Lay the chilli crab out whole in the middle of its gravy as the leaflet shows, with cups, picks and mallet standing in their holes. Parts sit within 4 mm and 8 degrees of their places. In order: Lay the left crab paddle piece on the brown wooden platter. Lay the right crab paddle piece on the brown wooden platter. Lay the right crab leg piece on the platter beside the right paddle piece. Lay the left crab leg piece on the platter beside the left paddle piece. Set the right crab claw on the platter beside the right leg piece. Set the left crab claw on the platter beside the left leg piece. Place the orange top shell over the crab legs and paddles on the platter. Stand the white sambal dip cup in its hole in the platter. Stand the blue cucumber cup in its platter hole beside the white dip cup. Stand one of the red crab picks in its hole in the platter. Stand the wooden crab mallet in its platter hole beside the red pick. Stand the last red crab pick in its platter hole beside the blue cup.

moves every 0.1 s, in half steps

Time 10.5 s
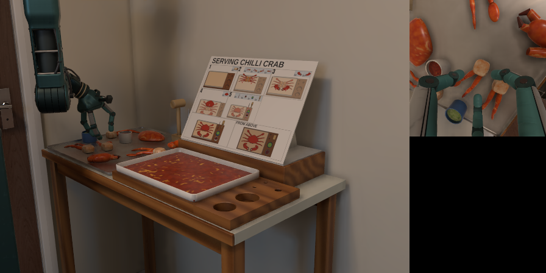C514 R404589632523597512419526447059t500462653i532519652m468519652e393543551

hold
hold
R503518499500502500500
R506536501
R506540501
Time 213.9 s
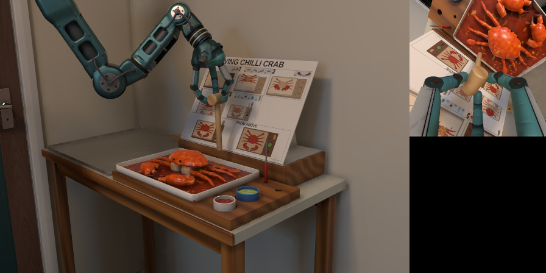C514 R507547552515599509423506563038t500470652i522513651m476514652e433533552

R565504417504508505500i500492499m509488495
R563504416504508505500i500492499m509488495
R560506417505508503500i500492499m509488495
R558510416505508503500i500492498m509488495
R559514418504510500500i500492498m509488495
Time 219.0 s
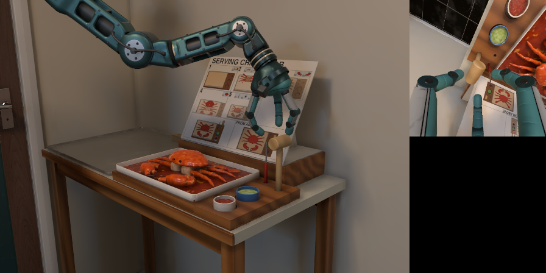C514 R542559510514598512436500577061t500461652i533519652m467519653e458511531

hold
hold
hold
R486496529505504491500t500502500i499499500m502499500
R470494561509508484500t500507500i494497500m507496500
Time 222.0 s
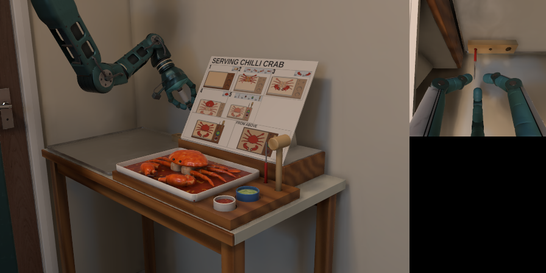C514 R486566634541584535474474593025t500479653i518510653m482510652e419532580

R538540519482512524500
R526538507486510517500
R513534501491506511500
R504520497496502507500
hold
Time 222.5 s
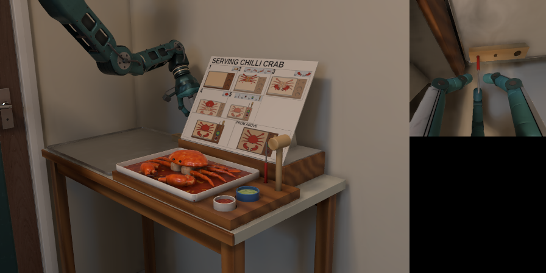C514 R492576636530593523485481597025t500479653i518510653m482510652e430521590

R498500499500500500500
hold
R500504500
R502520501
R501538503498500499500
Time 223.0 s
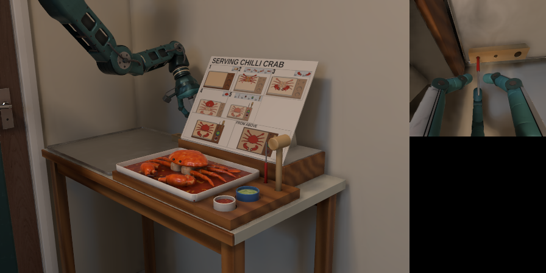C514 R492577636530593523485481597025t500479653i518510653m482510652e430521590

R499542502
R499538502
R500532500
R501522498
R501512498
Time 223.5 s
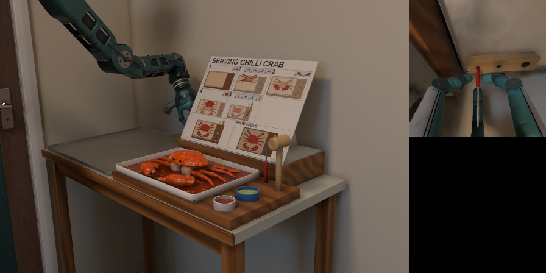C514 R492587636530593522485482597025t500479653i518510653m482510652e430520591

hold
hold
hold
Rt500506500i496497500m504497500
hold
Rt500506500i495497500m505497500
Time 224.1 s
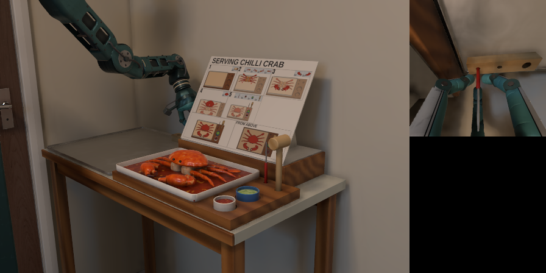C514 R492588636530593522485482597016t500484653i515509653m486508653e430520591

Rt500506500i495497500m505497500
Rt500505500i495497500m505497500
Rt500506500i495497500m505497500
Rt500506500i495497500m505497500
Rt500503499i496498498m504498498
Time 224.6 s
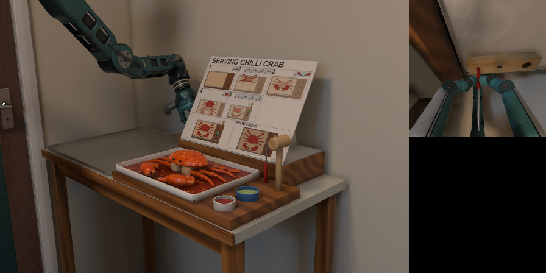C514 R492588636530593522485482597005t500491654i510506654m490506654e430520591

Rt500506496i491495494m509495494
Rt500510493i486492490m514492490
Rt500511493i485492490
Ri486492491
R500492500
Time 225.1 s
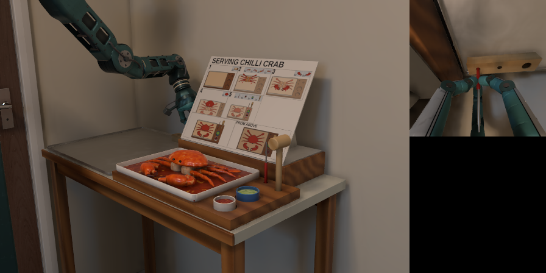C514 R492588636530593522485482597003t500491652i509505652m491505652e430520591

R500482500t500510495
R500472500
R500462500
R502460501
R502464501
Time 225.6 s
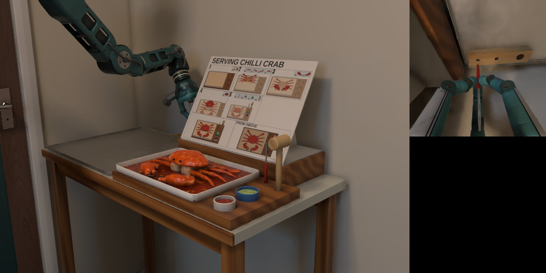C514 R492579637530593522485482597003t500491652i509505652m492505652e430521590

R500476500
R500490500
hold
R500500500
hold
R483504493506500497500
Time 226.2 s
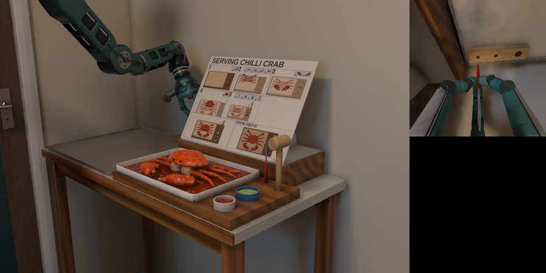C514 R492576637530593522485482597003t500491652i509505652m492505652e430521590

R455510482514500492500
R436506462520498488500
R431494439525496489500
R435484420524496490500
R448474409521498491500
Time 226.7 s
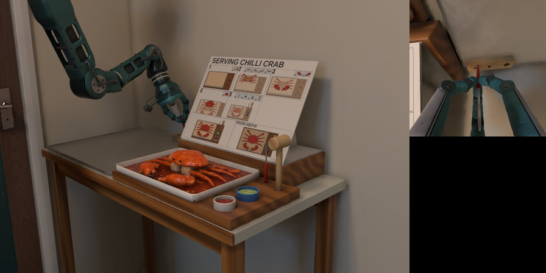C514 R476576624538584539481466592003t500491652i509505652m492505652e411538568

R460470404517498491500
R468468402511498492500
R474472399506502490500
R481484398501506487500
R498496401495510484500
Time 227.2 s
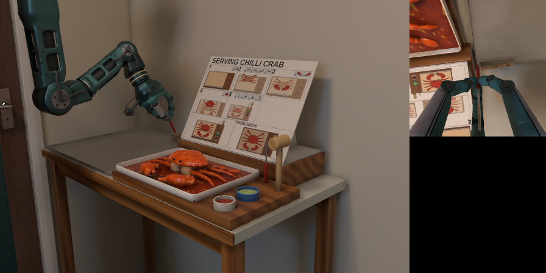C514 R467568597546576546478460589003t500491652i509505652m492505652e392543545

R528506408491518479500
R549510413486524476500
R558508413483526477500
R560502412482526479500
R557498410482524483500i487491491m512494493
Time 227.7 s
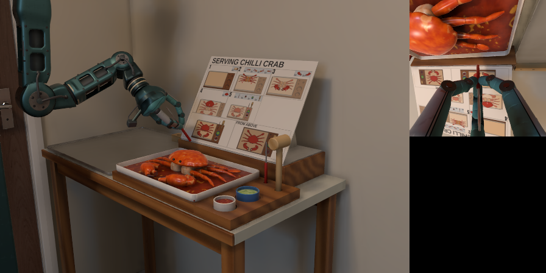C514 R480570571568569525490475596003t500491652i509505652m492505652e384543540

R553496408482522488500
R553496406482522495500
R555496405485522503500
R559498407488520514500
R562498413494516524500
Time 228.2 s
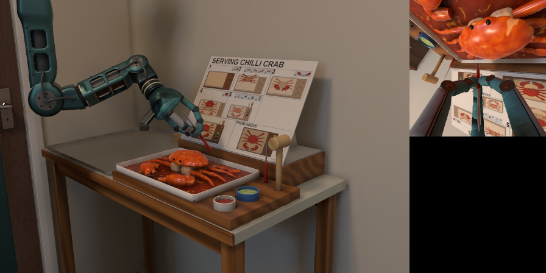C514 R494569544570571502508490599003t500491652i509505652m492505652e393543546

R564498421500512532500i487491491m512494493
R565500429506508535500i487491491m512494493
R566502439507506536500i487491491m512494493
R570506445507506536500i487491491m512494493
R577516449508506534500i487491491m512494493
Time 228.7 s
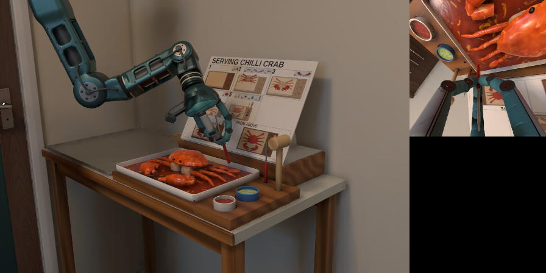C514 R511570525544590502519489598003t500491652i509505652m492505652e426537544

R574524457508508532500i487491491m511494493
R564526467507508524500i487491491
R556526474504508518500i487491491
R544526479501506514500i487491492
R528526486501504510500i487491492
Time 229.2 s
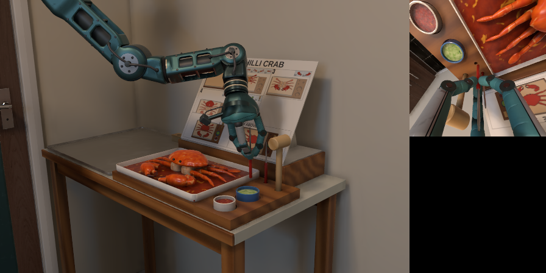C514 R528577516523597505528488595003t500491652i509505652m492505652e454518538

R515522494i487491492
Rt501510494i487490491
R500502500500500500500t501510494i487490491
Ri487490492
Rt501510495i487490492
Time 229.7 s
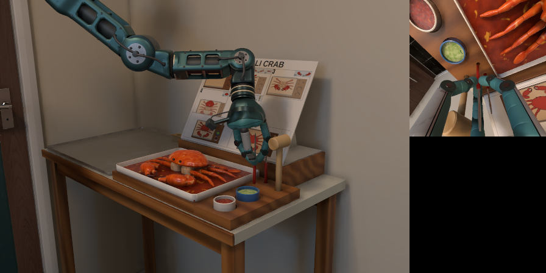C514 R529580515521598506529488595003t500491652i510505652m492505652e458514537

R499502502t501510495i487490492
R501506503t501510495i487490492
R503510504t501510495i487490492m511494494
R503510502t501510495i487490491m511494494
R502510501i487490491m511494494
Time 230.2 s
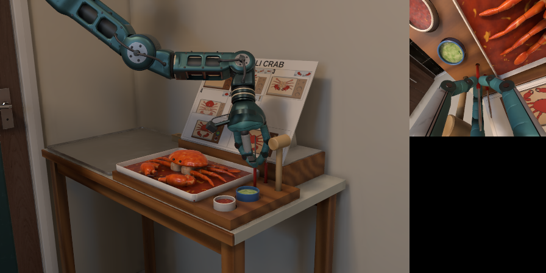C514 R530582515521598506529488595003t500491652i509505652m492505652e458513537

R500510500t501510494i487490491
R500512500t501510494i487490491m512494493
R500512500t501510494i487490491m512494493
R500510500i487490491m512494493
R500510500t501510495i487490491m512494494
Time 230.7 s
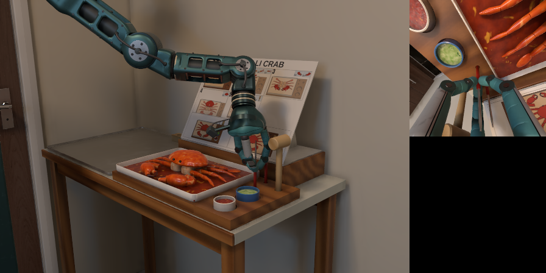C514 R530585515521598506529488595003t500491652i509505652m492505652e459512537

R500512500t501510495i487490491m512494494
R498512499499500502500t501510495i487490491m512494494
R500510500i487490491m512494493
R500508500t501510494i487490491m511494493
R500504500t501510494i487490491m511494493
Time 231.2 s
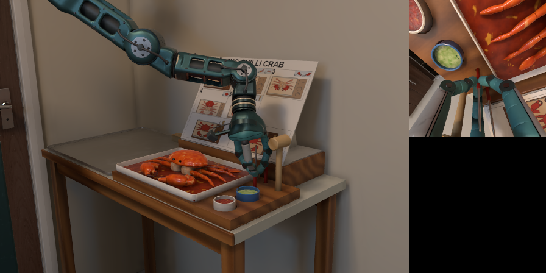C514 R530588515520598505529489595003t500491652i509505652m492505652e461509537

Ri487490491m511495493
Rt501510495i487490491m511495494
Rt501510495i487490491m511495494
Rt500506498i493494496m506497497
Rt500501500i499499500m501500500
Rt500499500i501500500m499500500
Rt500498499i501501499m499501499
Rt500498499i502501499m499501499
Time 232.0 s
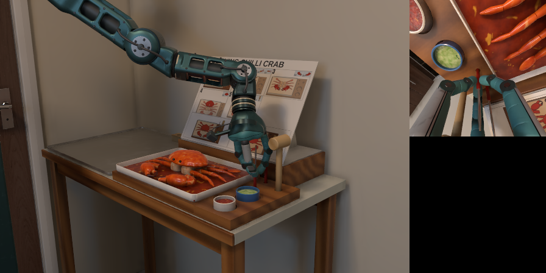C514 R530588515520598505529489595007t500489652i511506653m490506652e461509537

Rt500497500i502501500m498501500
Rt500494500i505503500m494503500
Rt500494501m495503501
hold
Rm498501501
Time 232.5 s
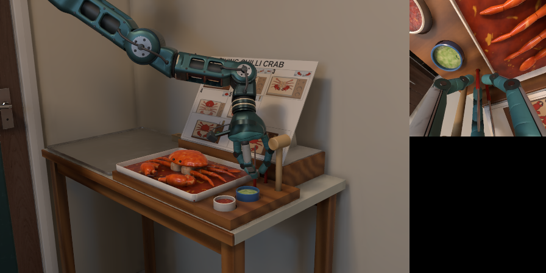C514 R530588515520598505529489595019t500482652i516509652m485509652e461509537

R500490500t500499500
R500470500
R500450500
R500432500
R497428501
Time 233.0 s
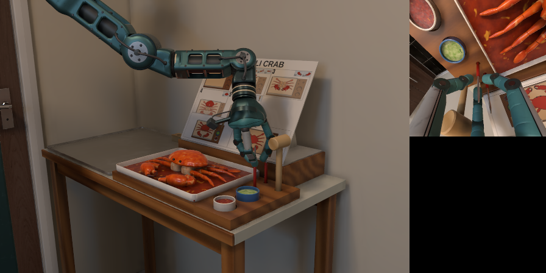C514 R530580515520598505529489595020t500482652i516509652m484509653e458513538

R500434500
R500454500
R500478500
hold
hold
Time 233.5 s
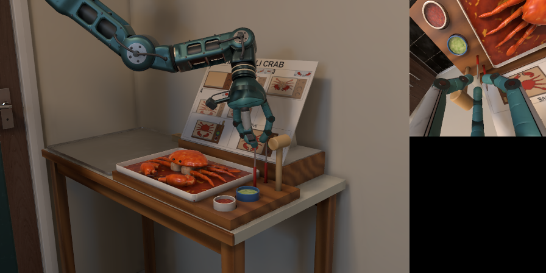C514 R530568515520598505529489595020t500482652i516509652m484509653e458513538

R494490499499500490500t500497500i502501500m498501500
R487478499497498477500t500492500i507504500m493504500
R477476501491498470500t500487500i511507500m488507500
R472478501488500468500t500484500i514508500m485509500
R472480501489500466500t500484500i515509501m485509500
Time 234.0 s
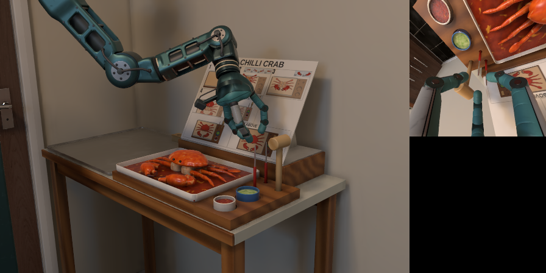C514 R526563515539592500526489596045t500469652i526515652m474515653e445526540

R473482499487500465500
R472484501485500466500
R470482500484500468500i502501500
R466480499483500470500
R459478500482500471500
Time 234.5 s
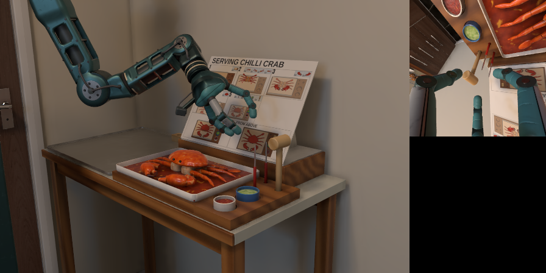C514 R519558515563577489523495597067t500458652i536521653m464521653e423538544

R441468499483498481500
R427458496490496494500
R429460492504492509500
R436468492516488520500
R445476492521486521500
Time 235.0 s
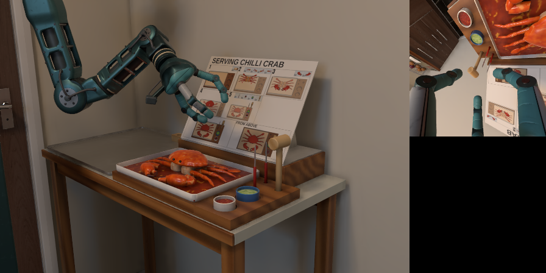C514 R500547514567573490517498598068t500458652i536521653m463521653e410541544

R453482494523486515500
R458492497519486506500
R464502498514490499500
R478504499508494498500
R494502499503498499500
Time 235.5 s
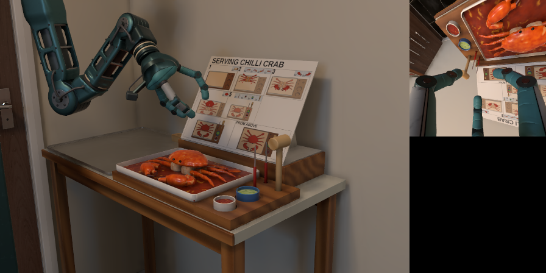C514 R490545514564577508507483598068t500458652i536521653m463521653e407542541

hold
hold
hold
hold
hold
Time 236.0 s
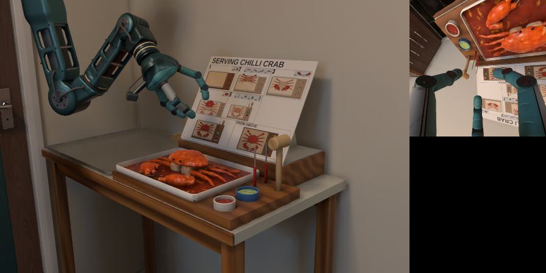C514 R490546514564577508507483598068t500458652i536521653m463521653e407542541

hold
hold
R500500500
hold
hold
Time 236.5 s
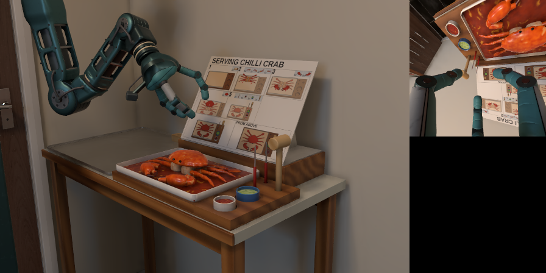C514 R490546514564577508507483598068t500458652i536521653m463521653e407542541

hold
hold
hold
hold
hold
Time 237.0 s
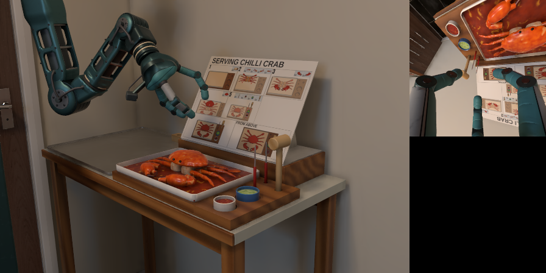C514 R490546514564577508507483598068t500458652i536521653m463521653e407542541

done
